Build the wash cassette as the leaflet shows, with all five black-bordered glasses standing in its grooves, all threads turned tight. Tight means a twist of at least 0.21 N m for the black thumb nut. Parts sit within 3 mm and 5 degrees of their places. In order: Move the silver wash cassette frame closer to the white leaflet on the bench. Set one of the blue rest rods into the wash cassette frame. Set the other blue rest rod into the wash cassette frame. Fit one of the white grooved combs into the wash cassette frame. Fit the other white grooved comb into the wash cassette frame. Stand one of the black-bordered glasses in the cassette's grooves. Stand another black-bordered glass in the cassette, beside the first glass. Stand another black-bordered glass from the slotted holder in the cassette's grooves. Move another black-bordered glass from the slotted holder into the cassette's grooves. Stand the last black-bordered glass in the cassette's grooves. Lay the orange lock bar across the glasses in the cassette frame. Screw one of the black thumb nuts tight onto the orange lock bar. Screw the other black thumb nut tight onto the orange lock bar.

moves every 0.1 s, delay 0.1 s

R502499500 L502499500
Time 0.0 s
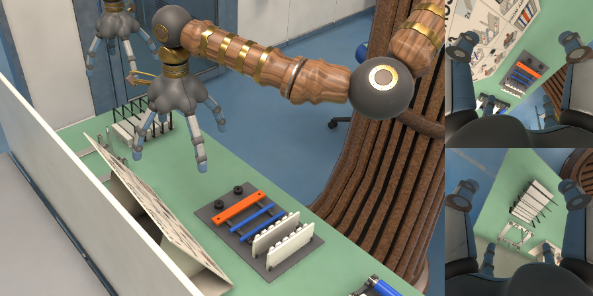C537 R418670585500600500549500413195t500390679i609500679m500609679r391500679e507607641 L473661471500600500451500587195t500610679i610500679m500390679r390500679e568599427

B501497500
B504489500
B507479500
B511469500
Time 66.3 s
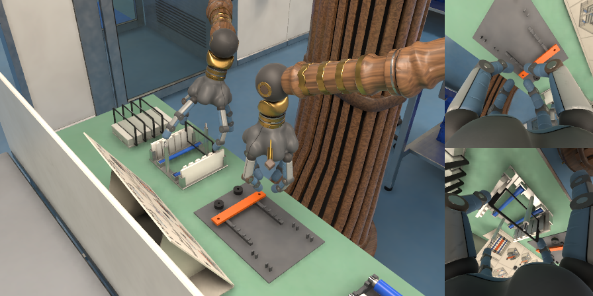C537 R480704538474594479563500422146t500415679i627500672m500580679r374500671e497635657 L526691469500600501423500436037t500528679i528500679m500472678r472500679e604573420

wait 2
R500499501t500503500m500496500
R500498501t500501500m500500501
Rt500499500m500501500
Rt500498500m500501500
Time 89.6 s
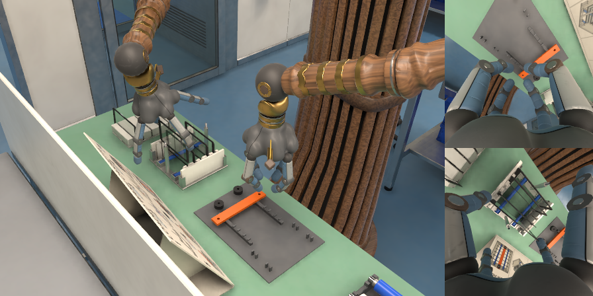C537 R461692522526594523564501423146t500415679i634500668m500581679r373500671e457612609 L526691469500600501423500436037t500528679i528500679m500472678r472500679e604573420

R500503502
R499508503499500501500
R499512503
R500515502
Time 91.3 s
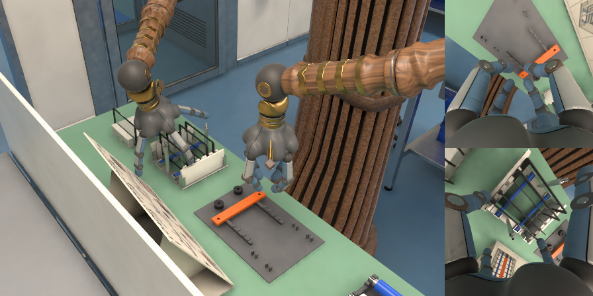C537 R461704523525594522564501423148t500414679i634500667m500582679r373500671e461615608 L526691469500600501423500436037t500528679i528500679m500472678r472500679e604573420

Rt500497500i500500501m500503500
R500499501t500495500i501500499m500507500r497500498
Rt500494500i506500495m500509500r489500493
Rt500496500i510500492r486500490
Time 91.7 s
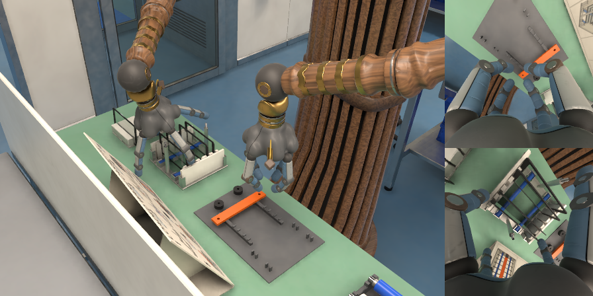C537 R461704523525594522564501423157t500410679i634500667m500587679r372500670e460614608 L526691469500600501423500436037t500528679i528500679m500472678r472500679e604573420

Ri509500493r487500490
Ri506500495r491500493
R501498502i503500497
R500491502r497500498
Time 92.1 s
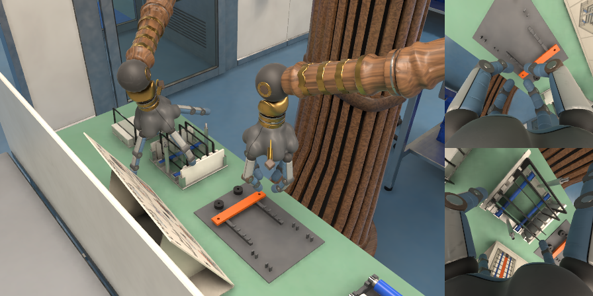C537 R461704523525594522564501423165t500407679i644500659m500592679r357500660e460614608 L526691469500600501423500436037t500528679i528500679m500472678r472500679e604573420

R499483503i502500498m500501500
R495474507498500501500i504500496
R490469512497500503500r499500498
R481469521496501505500r498500498
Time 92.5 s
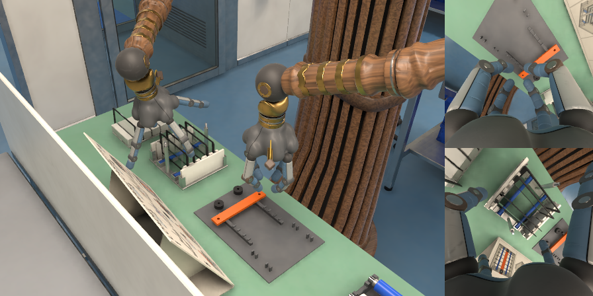C537 R459696524524595520564500423166t500407679i643500660m500592679r356500659e458613611 L526691469500600501423501436037t500528679i528500679m500472678r472500679e604573420

R473473530495500506500r497500497e490495539
R467484536494500506500i505500496r495500496e492495543
R463495539495500506500
R463500539495500506500i503500497r498500498
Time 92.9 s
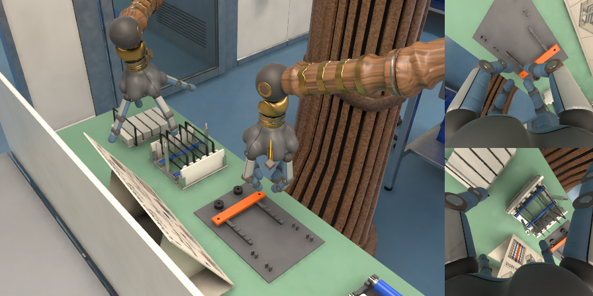C537 R446686537515598512563500423166t500407679i645500659m500593679r355500658e455612629 L526691470500600501423500436037t500528679i528500679m500472678r472500679e604573420

R463502539495500507500
R464509538495500507500i499500500
R466516537495500507500
R469523533495501507500e510501530
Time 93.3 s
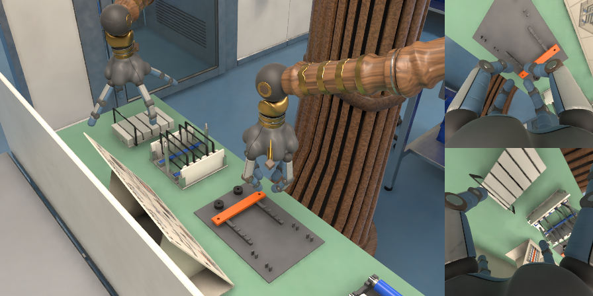C537 R429690553505600504564500423166t500407679i646500657m500593679r354500658e457612648 L526691470500600501423500436037t500528679i528500679m500472678r472500679e604573420

R474525528495501506500i501500500
R481520521496500505500i500500501
R488514514i500500501
R494506508499500502500
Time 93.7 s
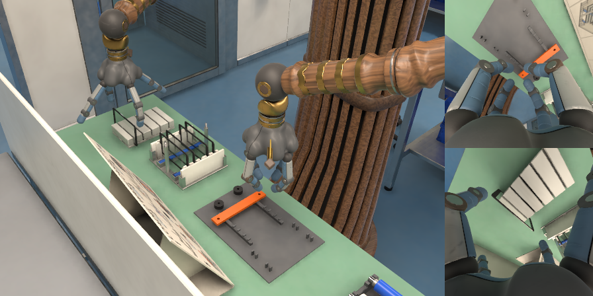C537 R419699563497600497564499423166t500407679i647500657m500593679r354500658e462613659 L526691470500600500423500436037t500528679i528500679m500472678r472500679e604573420

R499501502
Ri501500499
hold
hold
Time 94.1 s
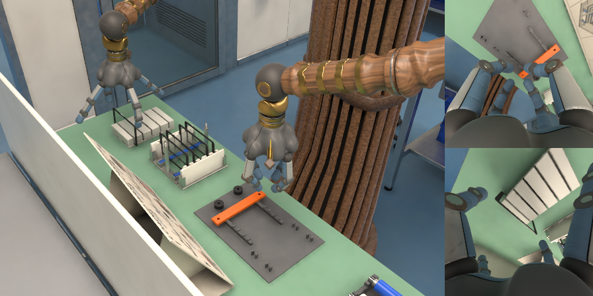C537 R417700564496600496564500423166t500407679i645500659m500593679r354500658e463613661 L526691470500600500423500436037t500528679i528500679m500472678r472500679e604573420

hold
R501506501
R501512500500500501500
R501514500
R500513500t500503500m500497500
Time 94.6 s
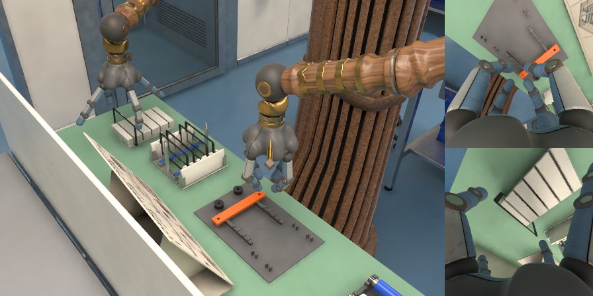C537 R417703564496600496564500423166t500407679i645500659m500593679r354500658e464614660 L526691470500600500423500436037t500528679i528500679m500472678r472500679e604573420

R500508501t500509500m500492500
R501503501t500512500m500488500
Rm500489500
Rt500506500m500495500
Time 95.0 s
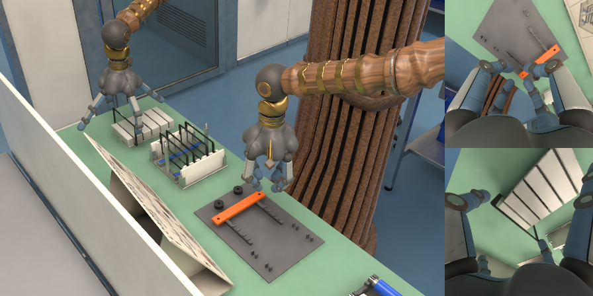C537 R417707564495600497564500423151t500415679i645500659m500585679r354500658e465615659 L526691470500600500423500436037t500528679i528500679m500472678r472500679e604573420

Rt500495500i501500499r501500501
Rt500497501i498500502m500493501r506500505
Ri495500504r507500506
Rt500505500i494500505m500491500r508500506
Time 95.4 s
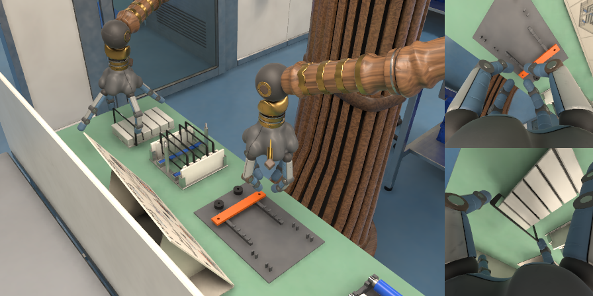C537 R417707564495600496564500423149t500414679i644500660m500582679r356500659e465615659 L526691470500600500423500436037t500528679i528500679m500472678r472500679e604573420

R500500501t500507500i495500504r508500506
Ri498500502r508500506
R501498501r508500505
R501491501t500505500m500492500r506500504
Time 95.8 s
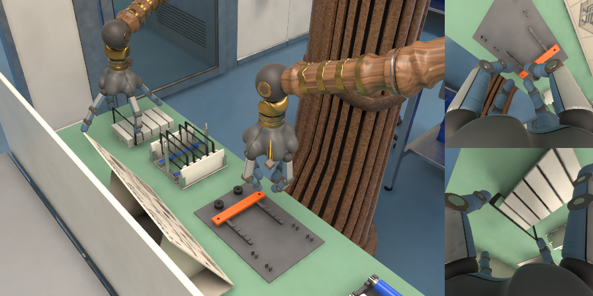C537 R417707564495600497564500423146t500414679i636500666m500580679r364500666e465615659 L526691470500600500423500436037t500528679i528500679m500472678r472500679e604573420

R502483501r504500503
R503477501i499500500r503500502
R507473499
R516469492500500499500i497500502r501500500
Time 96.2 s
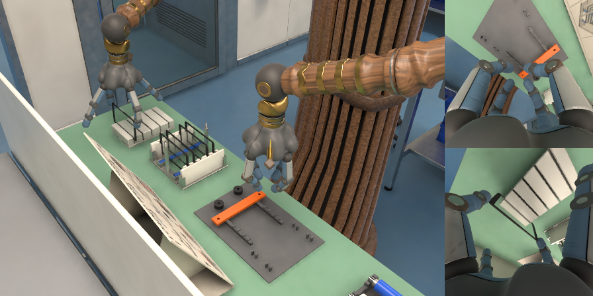C537 R418701564495600496563500423146t500414679i635500667m500580679r372500671e464614661 L525691470500600500423500436037t500528679i528500679m500472678r472500679e604573420

R525465485501500499500i494500504r501500500
R531463480501500499500
R534464478501500499500
R539473475501500498500e492501480
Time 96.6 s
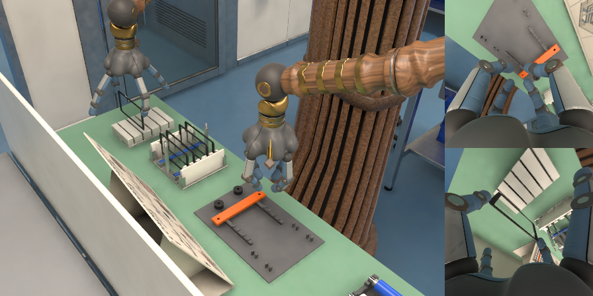C537 R427686558496600497563500423146t500414679i630500670m500580679r374500672e462613660 L526691470500600500423500436037t500528679i528500679m500472678r472500679e604573420

R543484473501500498500i498500501
R546493471501499498500
R547498470
R547503471501500499500
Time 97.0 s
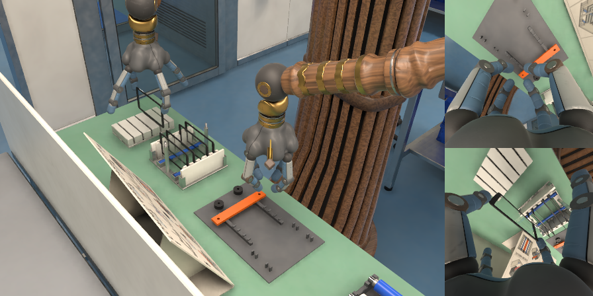C537 R446678546498600498563500423146t500414679i627500671m500580679r374500672e461615650 L526691470500600500423500436037t500528679i528500679m500472678r472500679e604573420

R545507473501500499500
R538517477501500498500
R530526482
R520525489
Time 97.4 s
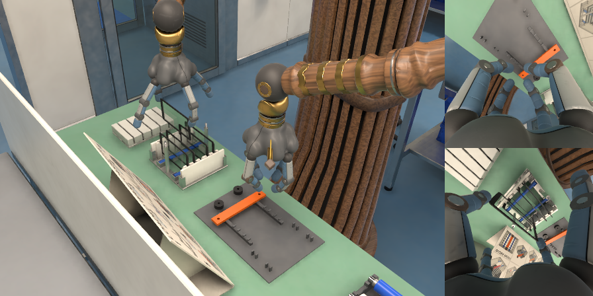C537 R465682534499600501563501423146t500414679i627500672m500580679r374500672e465621638 L526691469500600500423500436037t500528679i528500679m500472678r472500679e604573420

R512519494
R505510499
hold
hold
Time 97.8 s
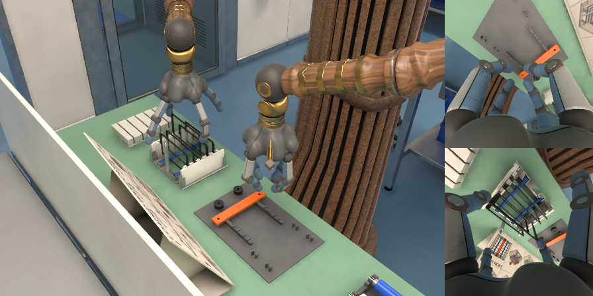C537 R471691530500600501563501423146t500414679i627500672m500580679r374500672e468624634 L526691469500600500423500436037t500528679i528500679m500472678r472500679e604573420

hold
R500502501501499499500
R500505502501499498500
R500508502
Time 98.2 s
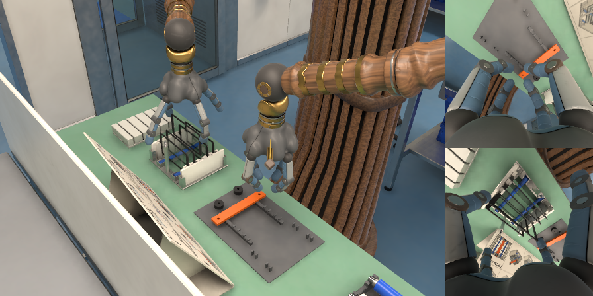C537 R471691530501600501564500423146t500414679i627500672m500580679r374500672e468624634 L526691470500600501423500436037t500528679i528500679m500472678r472500679e604573420

R501511502
R501514502
R500516501
R500515501
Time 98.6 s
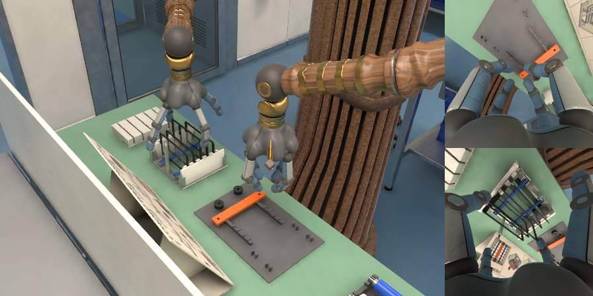C537 R471696530502600502564500423146t500414679i627500672m500580679r374500672e469624634 L526691469500600501423500436037t500528679i528500679m500472678r472500679e604573420

R501514501
R501510502
R501507502
hold
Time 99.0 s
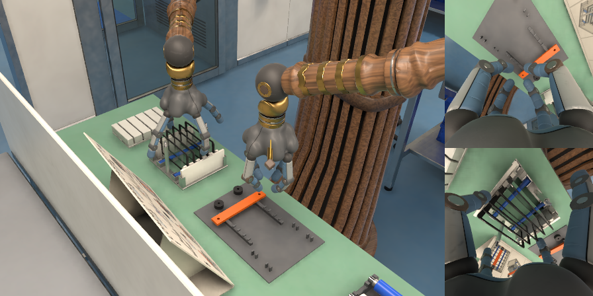C537 R471703530502600502564500423146t500414679i627500672m500580679r374500672e471625633 L526691469500600501423500436037t500528679i528500679m500472678r472500679e604573420

R500500501
hold
hold
Rt500504500m500494500
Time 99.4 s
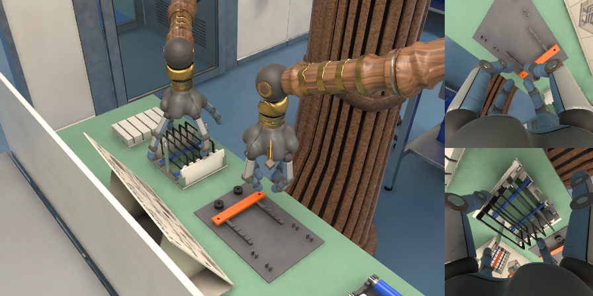C537 R471704530502600502564500423146t500414679i627500672m500580679r374500672e471626633 L526691469500600501423500436037t500528679i528500679m500472678r472500679e604573420

Rt500501500m500498500
R501498501t500499500m500501500
Rt500499500m500501500
Rt500498500m500502500
Rt500497500m500503500
Rt500495500i503500498m500507500r496500498
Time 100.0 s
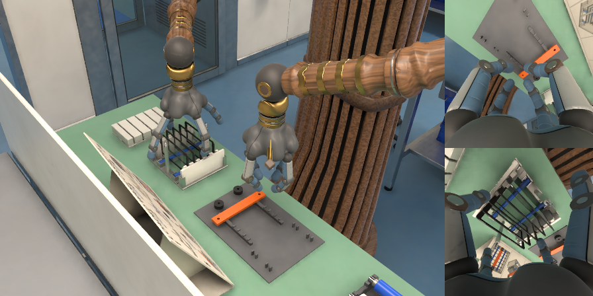C537 R471703530502600501564500423149t500413679i627500672m500582679r374500672e471626633 L526691469500600501423500436037t500528679i528500679m500472678r472500679e604573420

R500500502t500494500i511500493m500510500r488500493
Rt500497500i514500490r486500491
Ri513500490r488500490
Rt500501500i509500493
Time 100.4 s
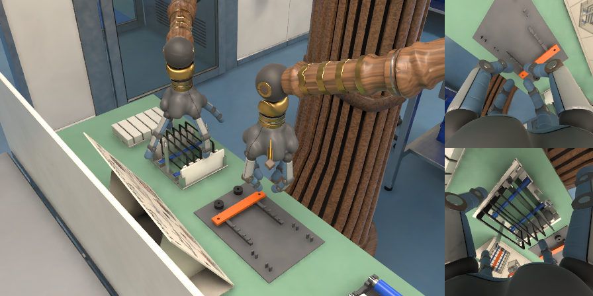C537 R471703530502600501564500423163t500407679i633500668m500589679r366500667e471626633 L526691469500600501423500436037t500528679i528500679m500472678r472500679e604573420

Ri506500495r495500496 Lt500502501i503500501m500498501r497500501
Rr493500494 Lt500516505i525500507m500484505r476500507
Lt500540508i554500508m500456508r446500508
Ri503500497 Lt500558504i592500491m500434503r408500491
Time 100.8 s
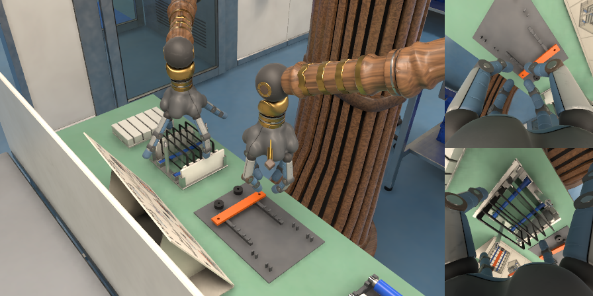C537 R471703530502600501564500423165t500408679i644500659m500592679r359500662e471626633 L526691469500600501423500436045t500533681i534500681m500468680r466500681e604573420

Lt500556497i587500478m500436495r413500478
Lt500541493i558500476m500458492r442500476
Lt500524494
Lt500512496i509500493r487500490
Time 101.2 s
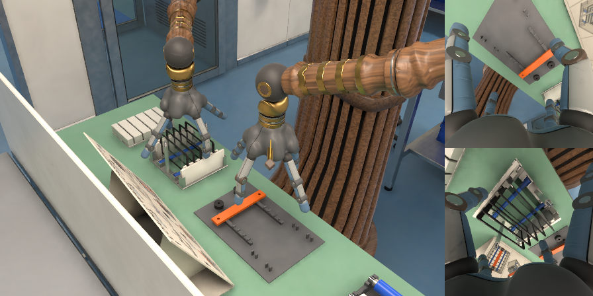C537 R471703530502600501564500423165t500408679i644500660m500592679r355500659e471626633 L526691469500600501423500436183t500600682i633500669m500397681r369500669e604573420

Li507500494r491500492
hold
R500497501 L499501502t500494500i507500493m500503500
R500490502 L495507504t500492501i507500494m500505501r499500499
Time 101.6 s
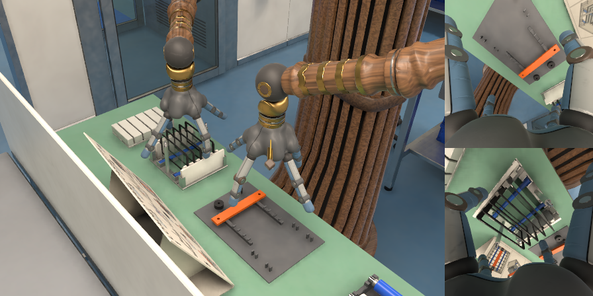C537 R471703530502600501564500423165t500408679i644500660m500592679r355500659e471626633 L526691469500600501423500436195t500611679i639500664m500391679r356500659e604573420

R499483503t500504500i502500498m500497500 L489515507t500498500m500500499r499500500
R496476508t500510500m500491500 L481525512t500500501m500501500
R492470515t500512500m500488500 L475533514499500501500t500492502i501500499m500513503r504500504
R487464522i503500497m500488500 L474536515t500498500i501500499m500502500r501500500
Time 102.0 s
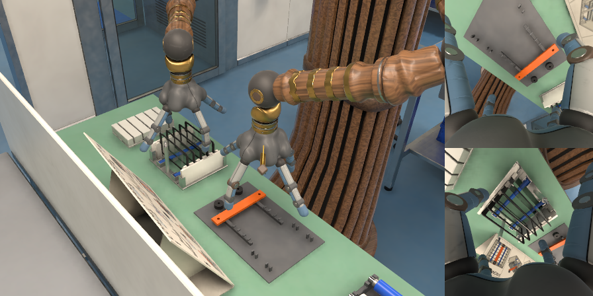C537 R470697531502600501564500423157t500412679i643500660m500589679r355500659e470624635 L521698472500600501423501436194t500607679i645500659m500393679r353500657e598579422

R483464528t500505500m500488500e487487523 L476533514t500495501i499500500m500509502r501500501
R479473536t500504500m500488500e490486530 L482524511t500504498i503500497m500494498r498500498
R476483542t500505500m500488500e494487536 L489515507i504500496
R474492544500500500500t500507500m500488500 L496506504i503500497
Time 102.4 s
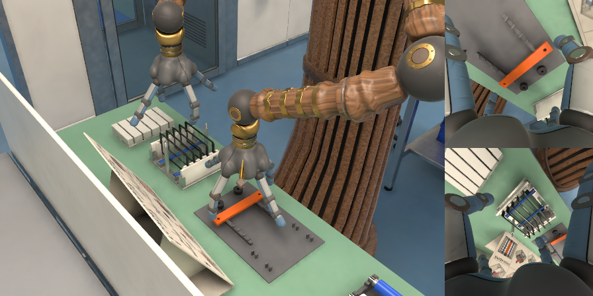C537 R462683543501600501564500423133t500422679i642500661m500574679r355500659e466620647 L510713477500600500423500436181t500602680i641500662m500401681r354500658e586590428

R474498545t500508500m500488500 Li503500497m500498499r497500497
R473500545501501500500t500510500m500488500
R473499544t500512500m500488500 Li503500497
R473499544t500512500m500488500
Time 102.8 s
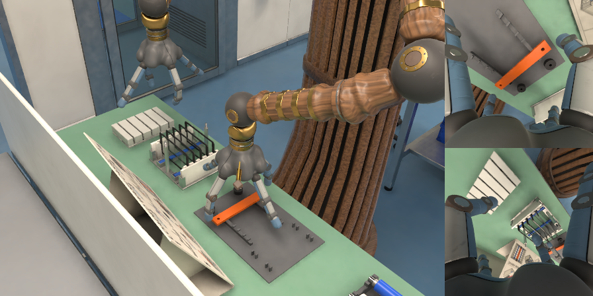C537 R451681562501600500564500423109t500431679i642500661m500559679r355500659e466614665 L509714478500600500423500436190t500605679i641500662m500396679r357500660e585592429

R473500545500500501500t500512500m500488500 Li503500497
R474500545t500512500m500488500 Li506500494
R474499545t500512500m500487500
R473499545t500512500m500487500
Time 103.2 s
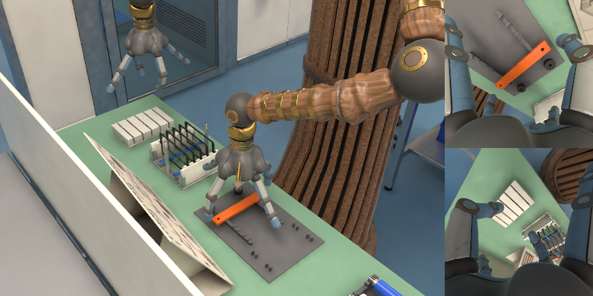C537 R438681581501600500564500423079t500447679i642500661m500545679r355500659e469608681 L509714478499600500423500436190t500605678i639500664m500396679r357500660e585592429

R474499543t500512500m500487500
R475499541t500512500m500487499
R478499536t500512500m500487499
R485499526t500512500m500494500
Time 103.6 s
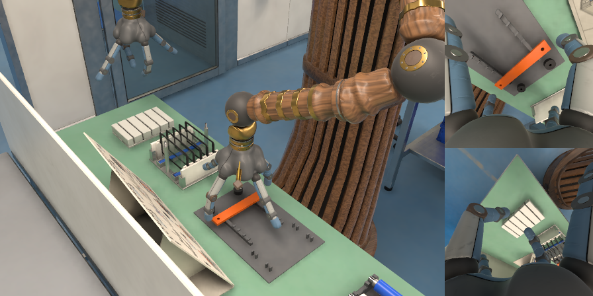C537 R426681600501600500564500423048t500462679i642500661m500530679r355500659e473601693 L509714478499600500423499436190t500605678i640500663m500396679r357500660e585592429

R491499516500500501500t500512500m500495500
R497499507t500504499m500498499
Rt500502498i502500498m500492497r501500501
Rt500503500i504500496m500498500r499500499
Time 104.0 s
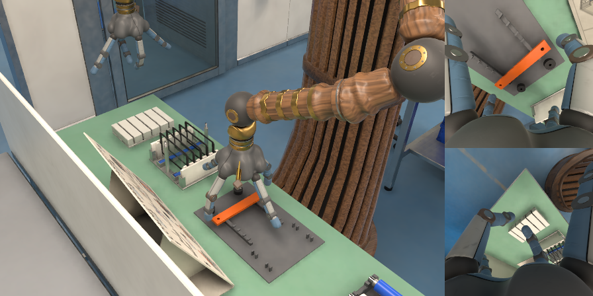C537 R421681608500600500564500423027t500476679i642500661m500522679r355500659e474598698 L509714478499600500423499436190t500605678i640500663m500396679r357500660e585592429

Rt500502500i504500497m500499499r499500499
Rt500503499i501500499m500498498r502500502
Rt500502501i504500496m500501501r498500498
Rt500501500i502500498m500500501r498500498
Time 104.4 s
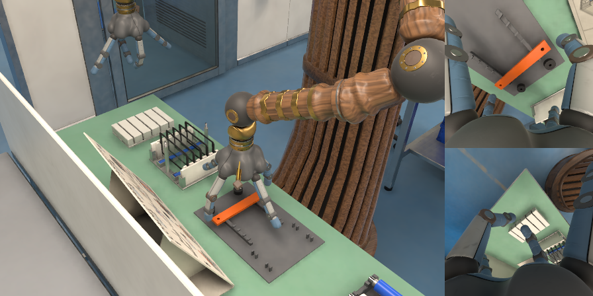C537 R421681608500600500564500423021t500478678i643500660m500518677r356500660e474598698 L509714478499600500423500436190t500605678i640500663m500396679r357500660e585592429

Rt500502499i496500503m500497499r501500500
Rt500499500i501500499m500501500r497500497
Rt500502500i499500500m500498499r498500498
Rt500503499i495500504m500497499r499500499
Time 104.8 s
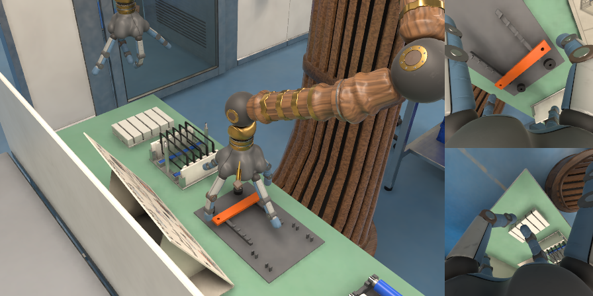C537 R421681608500600500564500423018t500480677i642500661m500517677r360500663e474598698 L509714478499600500423499436190t500605678i640500663m500396679r357500660e585592429

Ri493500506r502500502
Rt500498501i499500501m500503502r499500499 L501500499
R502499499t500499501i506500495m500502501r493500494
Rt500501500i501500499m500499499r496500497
